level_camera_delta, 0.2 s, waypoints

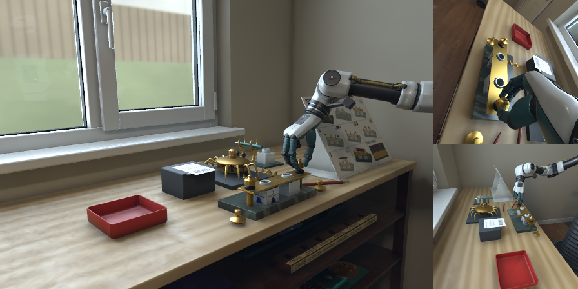R 231 225 940, 0 100 1, -93 1 -37, 18, tips 15 32 124, 24 65 125, 6 64 125, -10 42 56, -22 41 51. Base. Camera 317, 0 18 98, 100 2 0

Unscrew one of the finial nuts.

R500500500500449500486t500502500i500499500m500499500r500499500l500501500 B500500500
